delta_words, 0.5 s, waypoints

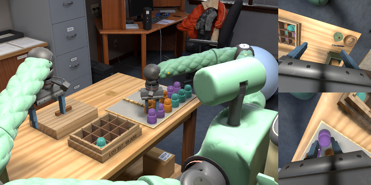R 54 802 1454, 0 100 0, -99 0 -13, 40. L -320 557 967, 0 100 0, -58 0 -81, 110. Base. Camera 883, -1 43 90, 100 2 0

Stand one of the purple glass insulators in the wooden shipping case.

R up 37 near 1 tipaway 0 close 40 L away 1
